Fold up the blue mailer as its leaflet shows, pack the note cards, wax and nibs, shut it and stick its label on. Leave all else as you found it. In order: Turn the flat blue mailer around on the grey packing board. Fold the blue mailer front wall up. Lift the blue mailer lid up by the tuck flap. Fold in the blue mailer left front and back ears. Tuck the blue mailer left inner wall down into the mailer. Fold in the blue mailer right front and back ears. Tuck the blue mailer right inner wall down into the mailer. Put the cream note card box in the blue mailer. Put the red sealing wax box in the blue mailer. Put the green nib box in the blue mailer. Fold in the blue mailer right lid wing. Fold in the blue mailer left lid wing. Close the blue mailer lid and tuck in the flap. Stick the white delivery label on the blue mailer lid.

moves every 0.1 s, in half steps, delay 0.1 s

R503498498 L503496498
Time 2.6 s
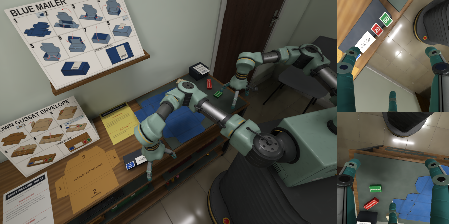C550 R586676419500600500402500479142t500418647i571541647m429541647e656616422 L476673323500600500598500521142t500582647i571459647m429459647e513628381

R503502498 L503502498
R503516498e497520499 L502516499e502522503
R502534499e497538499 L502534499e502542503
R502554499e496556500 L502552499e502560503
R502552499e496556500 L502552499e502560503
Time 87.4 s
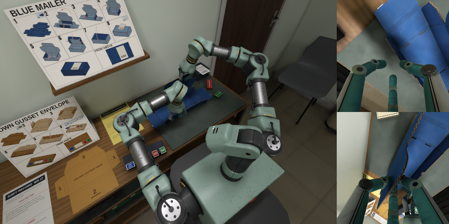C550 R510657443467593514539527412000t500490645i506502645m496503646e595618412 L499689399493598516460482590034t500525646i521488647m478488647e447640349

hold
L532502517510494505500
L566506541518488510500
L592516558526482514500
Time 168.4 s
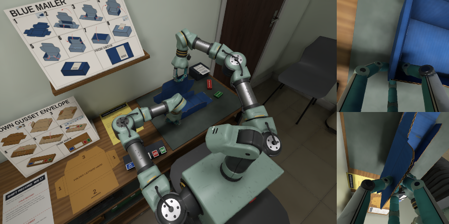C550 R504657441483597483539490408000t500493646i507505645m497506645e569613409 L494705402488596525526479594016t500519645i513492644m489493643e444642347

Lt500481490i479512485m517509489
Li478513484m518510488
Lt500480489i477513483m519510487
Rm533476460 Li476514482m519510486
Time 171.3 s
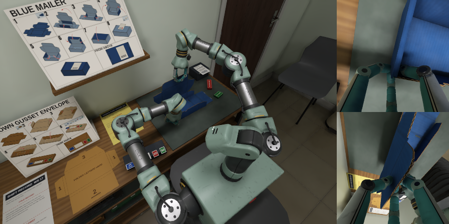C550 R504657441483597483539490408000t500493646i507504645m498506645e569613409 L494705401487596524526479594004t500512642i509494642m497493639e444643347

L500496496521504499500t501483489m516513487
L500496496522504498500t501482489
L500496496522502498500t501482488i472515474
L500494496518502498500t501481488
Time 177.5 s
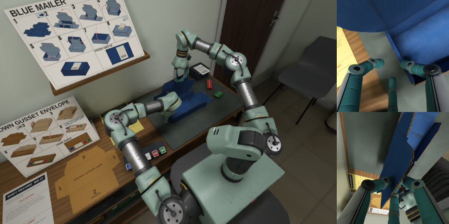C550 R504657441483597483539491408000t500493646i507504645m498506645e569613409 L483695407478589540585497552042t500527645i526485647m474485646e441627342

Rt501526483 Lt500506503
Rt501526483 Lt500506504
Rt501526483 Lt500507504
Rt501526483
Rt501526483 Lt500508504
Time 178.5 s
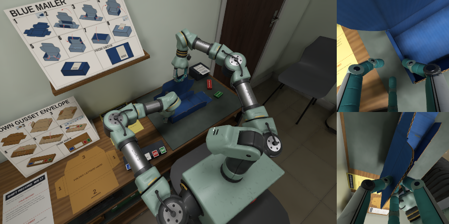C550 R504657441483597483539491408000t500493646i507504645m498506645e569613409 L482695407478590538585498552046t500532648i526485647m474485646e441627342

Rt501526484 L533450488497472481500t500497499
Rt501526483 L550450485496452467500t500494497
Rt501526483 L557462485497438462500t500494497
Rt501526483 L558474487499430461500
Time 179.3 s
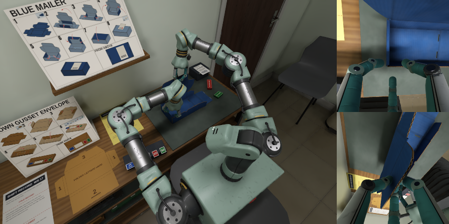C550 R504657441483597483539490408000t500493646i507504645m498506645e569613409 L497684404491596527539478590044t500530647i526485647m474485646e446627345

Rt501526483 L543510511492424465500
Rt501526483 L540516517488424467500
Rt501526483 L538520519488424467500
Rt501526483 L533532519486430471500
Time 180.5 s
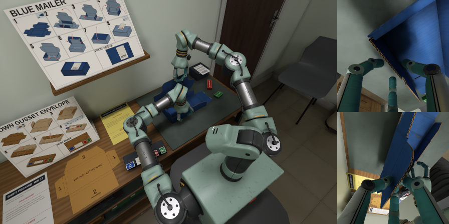C550 R504657441483597483539490408000t500493646i507504645m498506645e569613409 L512702409511598515448493585044t500530647i526485647m474485646e454651353

Rt501526483
Rt501526483
Rt501526483
Rt501526483 Lt500495500i495503500m504503500
Rt501526483 L497498499
Rt501526483 Lt500495500i495503500
Rt501526483m533475457 L497498499t500495500i495503500m504502500
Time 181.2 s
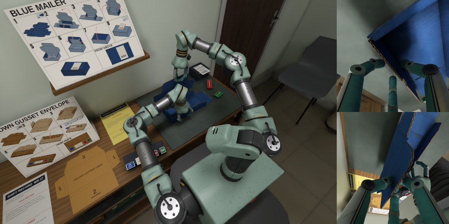C550 R504657441483597483539490408000t500493646i507504645m498506645e569613409 L512703409511598515448493585037t500527647i523487647m477487646e454651353

Rt501526483 Lt500495500i495503500m504502500
Rt501526483 L497496499t500495500i495503500m504502500
Rt501526483 Lt500495500i495503499m504502500
Rt501526483 Lt500495500i495503499m504502500
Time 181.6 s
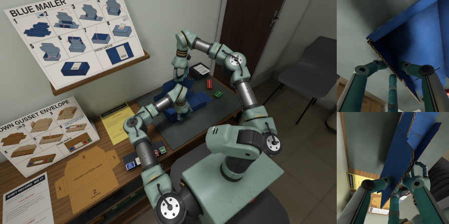C550 R504657441483597483539490408000t500493646i507504645m498506645e569613409 L511703410511598515448493585026t500520647i517490647m481489646e454651353

Rt501526483 L497498499t500495500i495503500m504502500
Rt502526483 Lt500495500m504503500
Rt502526483 L498498501t500495500i496503500m504503500
Rt502526483 Lt500495500i495503500m504503500
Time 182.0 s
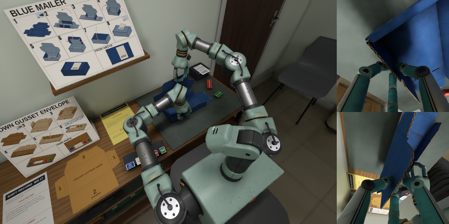C550 R504657441483597483539490408000t500493646i507504645m498506645e569613409 L511703410511598515448493585014t500514647i512493647m486491647e454651353

Rt502526483 Lt500501500i495503500m504502500
R500502496t502526483 L499498498t500501500i495503500m505502500
R499500498t502526483 Li495503499m505502500
R497498499t502526483 Lm505503500
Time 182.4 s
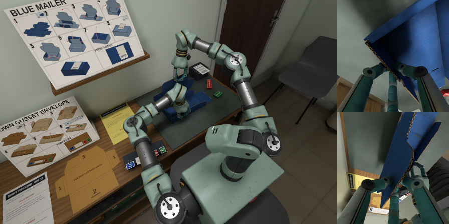C550 R504657441483597483539490408000t500493646i507504645m498506645e569613409 L511703410511598515448493585006t500513647i507496648m490494647e454651353

R490498504500496500500t502526483 L498498494m505503500
R481496512501486502500t501528480m530478467 L499498487t500487494i484510489m515509490
R471498514504482502500 L498498475500498500500t500476486i471517475m528516476
R463500509507484503500t501528480 L498498463t500468477i462521460m535520462e482516490
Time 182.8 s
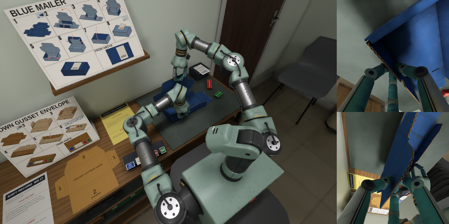C550 R503657443483597482541491409000t500493646i507504645m497506645e565614408 L511703410511598515447493585001t500512647i506497647m494497647e453651353

R461504501508490505500t501528480 L498496452500496500500i463521462m534519464e479512490
R462508493509494506500t501528480 L501496445m534519464e477512486
R469512489508496505500t501528480 L501498445500496500500
R472514482508498505500t501528480 L502498447
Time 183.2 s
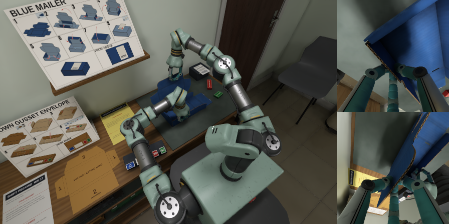C550 R496657445482597485548495413000t500493646i506505645m497506645e557615406 L510703403511598515446493584000t500511646i504498646m495498646e450653351

R477514482507498503500t501528480 L500498452500498500500
R479512482505498504500t501529480 L499498461500498500500
R486510485t501529479 L499500472
Rt501529479 L499504484
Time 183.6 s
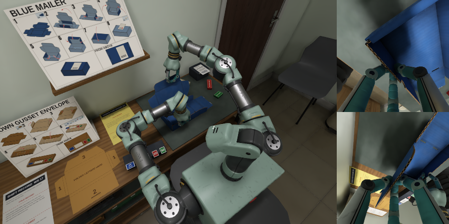C550 R492659443481597488550499413000t500492647i506505645m497506645e558615407 L510702395510598516445492583000t500511646i504498646m495498646e446654349

Rt501529479 L500508493
Rt501529479 L501510497
L501508497
Lt500470479
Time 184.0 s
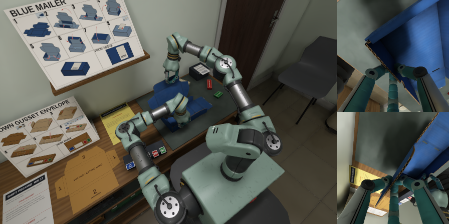C550 R491659442480597488550499413000t500492647i506505645m497506645e558615407 L510703394510598516444492583000t500510646i504498646m495498646e445654348

hold
hold
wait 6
R506498484
R522488460
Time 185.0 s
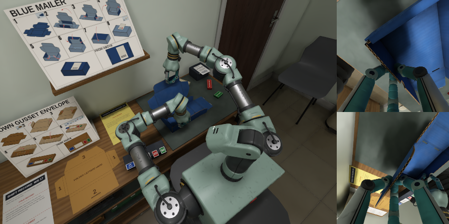C550 R491659442480597488550499413000t500492647i506505645m497506645e558615407 L510703394510598516444492583000t500510646i504498646m495498646e445654348

R537482439t501530479
R543484430t501529479
R536490441t501529479
R520494464
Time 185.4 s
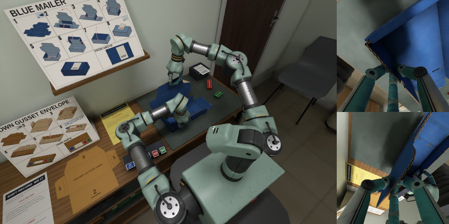C550 R497657433480597488550500413000t500492646i506505645m497505645e569612409 L510703394510598516444492583000t500510646i504498646m495498646e445654348

hold
Rt501528480
Rt501528480
Rt501528480
Rt500515491i481489486m518488485
Rt500501500i499500500m501500500
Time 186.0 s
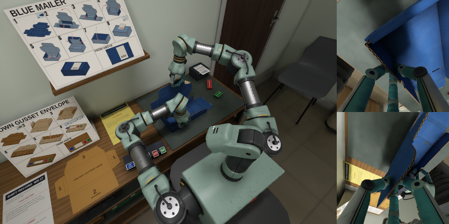C550 R499657430480597488550500413000t500493646i506505645m497505645e574612409 L510703394510598516444492583000t500510646i504498646m495498646e445654348

Rt500499500i501501500m499501500
Rt500498500i502501500m498501500
Rt500497499i503501499m498501499
Rt500492499i507503500m493503500
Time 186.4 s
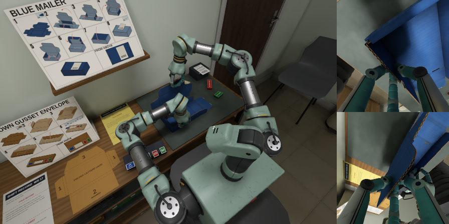C550 R499656430480597488550500413004t500490647i509506646m495508646e574612409 L510703394510598516444492583000t500510646i504498646m495498646e445654348

Rt500485500i512506501m487505501
R501498497t500489500i509505501m487504501
Ri506503501
Rt500499500
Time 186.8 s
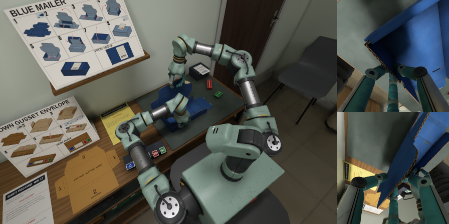C550 R499657430480597488550500413027t500477646i518511646m484511646e574612409 L510703394510598516444492583000t500510646i504498646m495498646e445654348

Rm498500500
hold
R502486499i501500500m499500500
R506466501
R511446502
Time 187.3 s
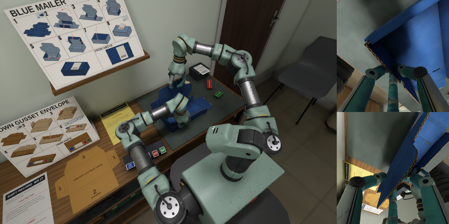C550 R499656430480597488550500413032t500476646i520512646m479512646e574612409 L510703394510598516444492583000t500510646i504498646m495498646e445654348

R514432503
R511442502
R506462501
hold
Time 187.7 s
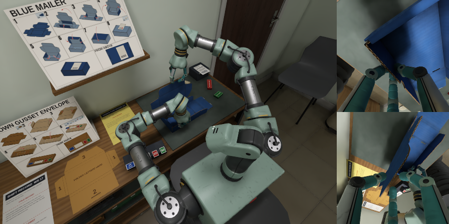C550 R501646431480597488550500413032t500476646i521512646m479512646e573606406 L510703394510598516444492583000t500510646i504498646m495498646e445654348

hold
hold
hold
R538482523503482505500t500504500i497498500m503498500
R577466550506466513500t500505500i496498500m504498500
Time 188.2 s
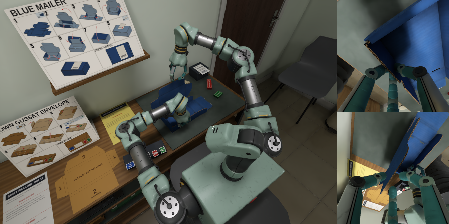C550 R501645431480597488550500413032t500476646i521512646m479512646e573605406 L510703394510598516444492583000t500510646i504498646m495498646e445654348

R609458575508448521500t500505500i496498500m504498500 L501508497
R612472575509440525500t500505500i496498500m504497500
R593506564511430529500t500505500i496498500m504497500
R571542552515424531500t500505500i496498500m504497500
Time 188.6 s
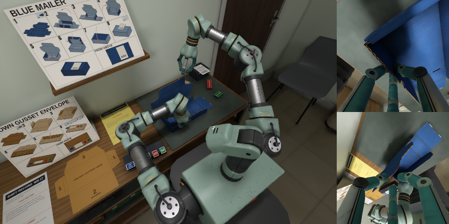C550 R516639442473595486570509429022t500482647i517510647m483510647e583605407 L511703394510598516444492583000t500510646i504498646m495498646e445654348

R556568543519420533500t500505500i496497500m504498500
R551576539523420535500t500505500i496497500m505498500
R550578537525422536500t500505500i496497500m505498500
R549578535526424538500t500505500i495498500m505497500
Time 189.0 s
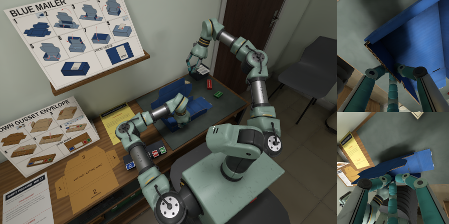C550 R527649451463591480590530470010t500488647i512507647m488507647e593614411 L511703394510598516444492583000t500510646i504498646m495498646e445654348

R547578536529426538500t500505500i495498500m505497500
R547578536530428540500t500505500i495498500m505497500
R546580535533428541500t500503500i495497500
R538586530534430542500t500505498i494496497m506496497
